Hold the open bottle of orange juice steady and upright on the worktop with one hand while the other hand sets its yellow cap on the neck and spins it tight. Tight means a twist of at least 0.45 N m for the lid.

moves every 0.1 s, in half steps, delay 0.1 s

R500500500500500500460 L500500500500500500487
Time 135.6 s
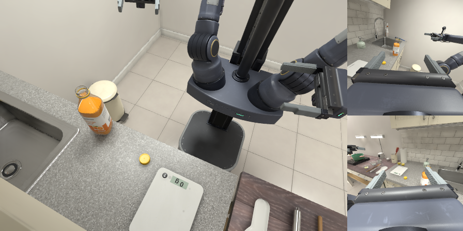C557 R475580407504507400400494496110e549561476 L569580326404507526525487596110e659547375

R501506489503500508460 L498502501
R502514474507498521460 L492504501
R503526454514496533500 L485506501499500498500
R503536442519494544460 L484506501
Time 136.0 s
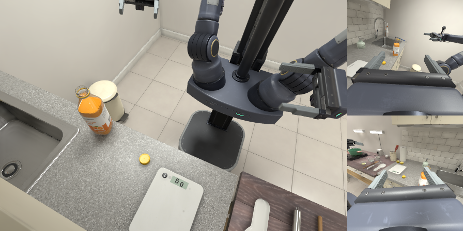C557 R475583402504512401402481494088e548561476 L568581326404508526524487596097e659546374

R503540434523490554468 L482508502499498498500
R504542431524486559500 L478510503499498498500
R505542433525484561500 L474512505
R503542435524482559500 L472512503499498496500
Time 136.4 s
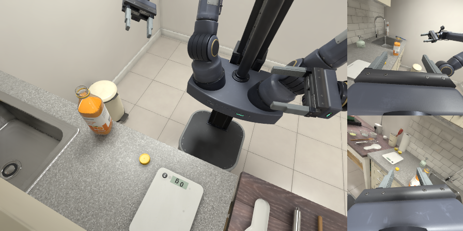C557 R476592388504531405419445479056e544559475 L563583327404509525524487596097e658546373

R504540437524478559500 L470514504497498497500
R505538439524474557500 L468514505497498497500
R503538440524472557500 L466516505499498496500
R503538442525470555500 L464516506498498494500
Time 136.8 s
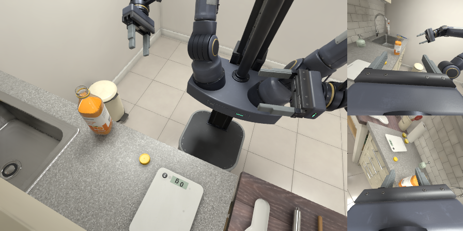C557 R476601375503549413454423455056e536556471 L556586328403512523522488597097e657546370

R504538444524466553500 L462516507498498494500
R503536446524464551500 L463516504497498497500
R503534446525462549500 L464516506497498497500
R505534446525460549500 L464516506498498494500
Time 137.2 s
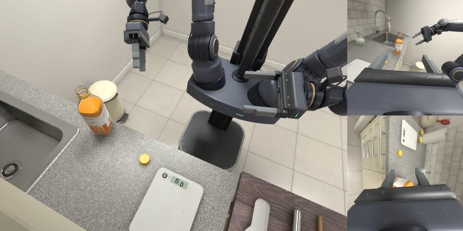C557 R477609363503565424499424435056e527552463 L548590329404516522520489597097e654546366

R505534447524458545500 L464516506498498494500
R505534446526456544500 L464516506496498495500
R503534446525454542500 L464516506
R503534448524452538500 L466516505499498496500
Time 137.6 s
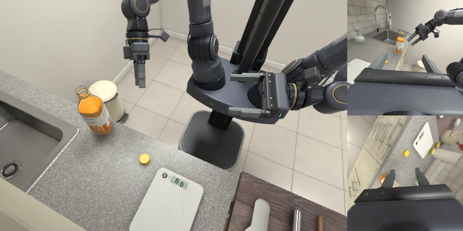C557 R477617350502580441548447430056e518548449 L539594330404520520519490598097e650546361

R503534448525448536500 L468516505498498494500
R505534447526448533500 L468514507
R505534447526446531500 L468512507499498496500
R505534446524444528500 L472512505497498497500
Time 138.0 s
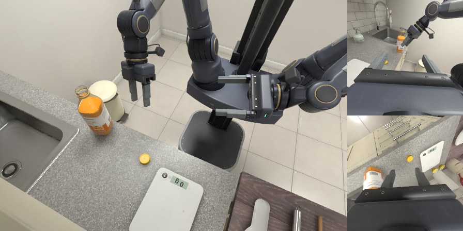C557 R478624340502590456579471445056e511546432 L532597331404523519517490598097e646546357

R505534446525442525500 L475510507497498497500
R505536447527442523500 L475512507
R505540447526442521500 L477510506499500496500
R505546446525440517500 L479510505
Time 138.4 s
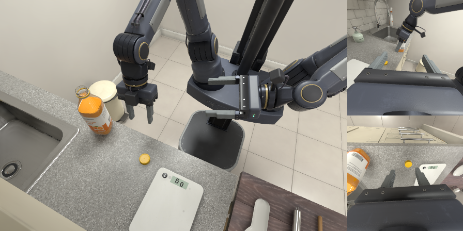C557 R479633326501597477599496486056e505548411 L526600332405526518516492598097e642546354

R503548446525440512500 L480508505499498498500
R503552446525440511500 L482508504499498498500
R504554450524444509500 L484506503
R504552456521450506500 L487504505497500499500
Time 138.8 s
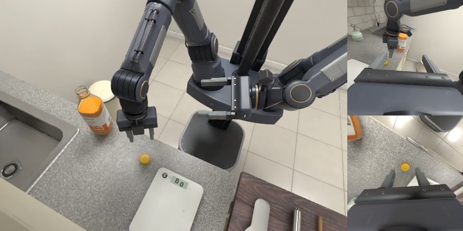C557 R479643316501600493597501524056e502556390 L522601332405527517515492598097e639546352

R504550461516464503500 L487504505
R503544465 L487504505
R504536473500496500500 L491504503
R502528480 L493504504499498498500
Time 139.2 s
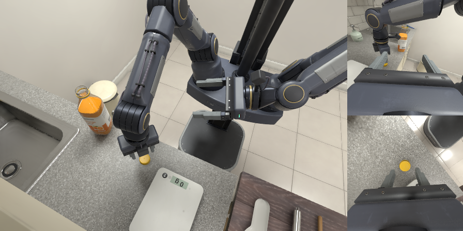C557 R480653309500600501592499539056e500564378 L519602332405527517516493599097e636546351

R501516489 L495502504
R501506496 L499500503
hold
hold
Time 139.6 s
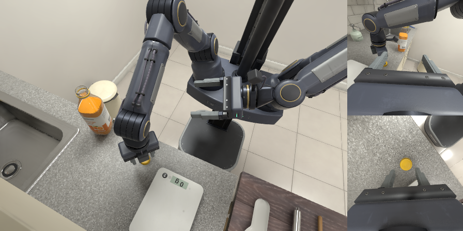C557 R480655307500600500592500540056e500566376 L519603333405528516515493599097e636546351

hold
hold
hold
L501498504
R503498503 L503498503
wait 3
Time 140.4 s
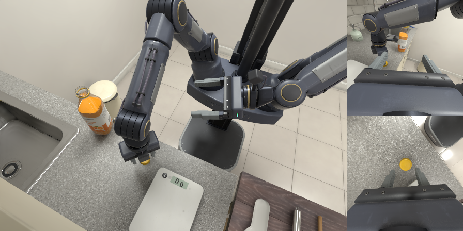C557 R480655307500600500592500540056e500566376 L519603333405528516515493599097e636546351

R501510510 L501498502
R499524517
R499534517
R501534508
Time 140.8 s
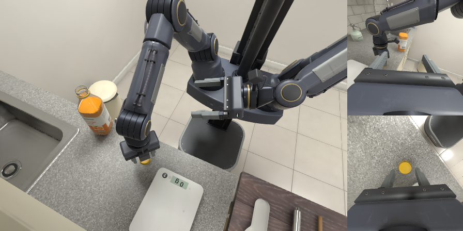C557 R480660309500600500592500540056e499566377 L519603333405528516515493599097e636546351

R503530503
R503522501
hold
R501502502
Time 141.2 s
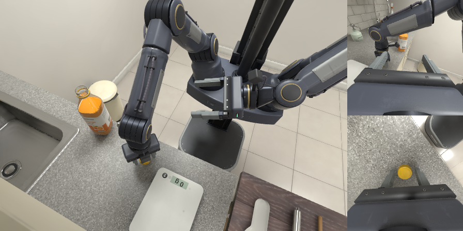C557 R480665309500600500592500540056e498568375 L519603333405528516515493599097e636546351

hold
R501498502498500501460
R503498501498500501460
R503498501500500500460
hold
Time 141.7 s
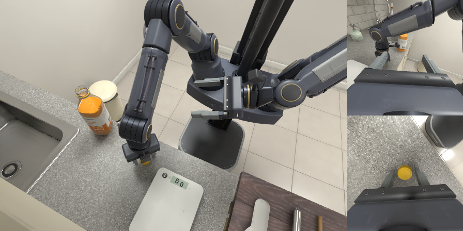C557 R480665310500600500592500540056e498567375 L519603333405528516515493599097e636546351

hold
R501498502500500500460
R501498502500500500490
R501498502500500500490
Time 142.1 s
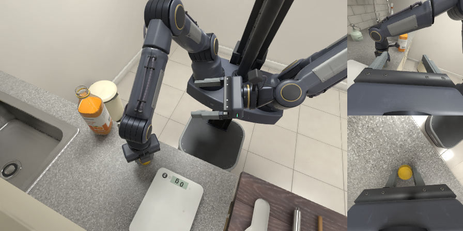C557 R480665309500600500592500540040e498567375 L519603333405528516515493599097e636546351

R501498502500500500490
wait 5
R501474502 L489504504
R498446505500498500500 L475512507499500498500
R489420510500486500500 L461518511499498496500
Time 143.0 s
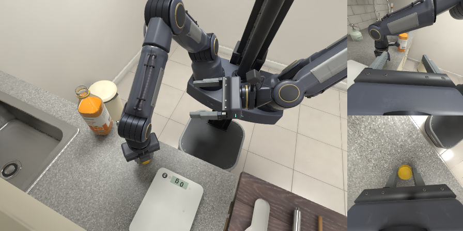C557 R479658310500600500591500541040e499566377 L515605333406529516514493599097e634547349

R479408518500472500500 L452520514497498497500
R467400528500460500500 L439526514496498495500
R459402535500452500500 L431530513496498493500
R453404537501448502500 L427532516495498491500
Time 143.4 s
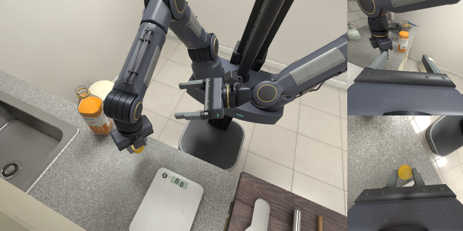C557 R473640315500600500578500563040e498560387 L503610335407533514513494599097e623549345

R455408536501446502500 L429530516496496493500
R455406536500444500500 L431532513496496493500
R452404540500442500500 L429534514497496491500
R452406540500444500500 L429532514497496491500
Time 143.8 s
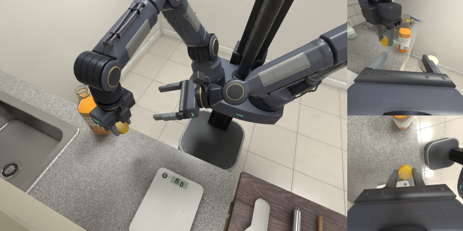C557 R461618323500600500542500591040e496558394 L486618339409540511510497599097e608553342

R450412540500444500500 L431532513496496493500
R444420547500444500500 L432532511496498493500e425526509
R437434551501448502500 L434532510496498493500e426526519
R434456554501456502500 L437530509496498495500e432526523
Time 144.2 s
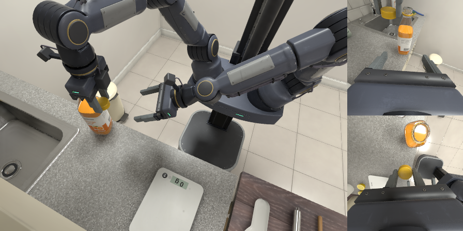C557 R450603332500600499509501600040e492559397 L473624341411545508508499600097e592558344

R433476552500460500500 L443528507497498497500
R443490545502470499500 L453522505499498498500
R454494539501478502500 L458520506
R467504528501488502500 L463518504
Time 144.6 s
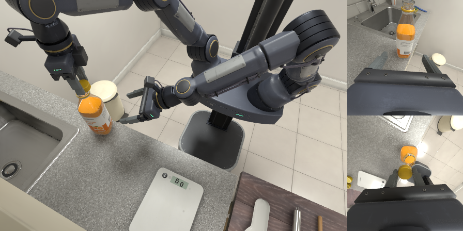C557 R437600341500600500486500599040e488562398 L461630342412547507507500600097e581563348

R477510520 L472514503
R492508509 L480510503
R501502504 L488506502
L494504502
